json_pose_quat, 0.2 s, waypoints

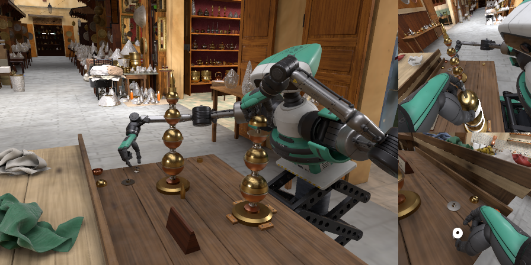R 672 -416 42, -21 37 -91, 87 50 0, 25, tips 15 19 125, 15 74 125, 6 43 74, -10 40 66, -21 39 60. L 387 120 349, -38 -21 -90, -50 86 1, 34, tips 16 -13 125, 15 -79 125, 7 -45 63, -10 -42 56, -22 -42 51. Base. Camera 950 877 578, -41 -87 -29, -91 42 2
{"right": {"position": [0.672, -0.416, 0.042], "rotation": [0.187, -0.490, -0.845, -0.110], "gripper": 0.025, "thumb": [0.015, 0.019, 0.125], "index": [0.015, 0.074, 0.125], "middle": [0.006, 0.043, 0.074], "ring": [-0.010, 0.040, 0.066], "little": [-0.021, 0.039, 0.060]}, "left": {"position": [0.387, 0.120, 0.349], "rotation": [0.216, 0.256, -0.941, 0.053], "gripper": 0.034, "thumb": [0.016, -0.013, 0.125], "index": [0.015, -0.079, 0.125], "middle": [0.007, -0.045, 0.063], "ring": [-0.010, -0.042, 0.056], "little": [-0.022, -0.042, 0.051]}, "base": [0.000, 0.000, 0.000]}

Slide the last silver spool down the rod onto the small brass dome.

{"right": {"position": [0.668, -0.409, 0.025], "rotation": [0.187, -0.486, -0.846, -0.110], "little": [-0.021, 0.038, 0.059]}, "left": {"position": [0.387, 0.119, 0.327], "rotation": [0.215, 0.256, -0.941, 0.053], "gripper": 0.019, "thumb": [0.017, -0.027, 0.122], "index": [0.016, -0.066, 0.124], "ring": [-0.010, -0.043, 0.056], "little": [-0.021, -0.041, 0.051]}}
